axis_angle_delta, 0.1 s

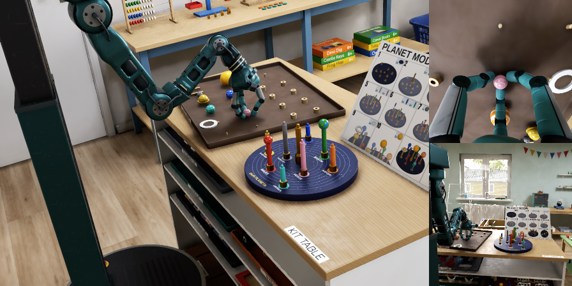R 501 3 22, -1 0 -100, -85 52 1, 25, tips 0 -21 152, 18 11 152, -18 11 152. Base. Camera -9 -1518 755, 22 86 -46, 94 -31 -12

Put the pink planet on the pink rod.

position: 0.0 0.0 0.1; gripper: 0.7; thumb: 0.0 0.9 -0.3; index: -1.2 -0.7 -0.5; middle: 1.2 -0.7 -0.5
base: 0.0 0.0 0.0
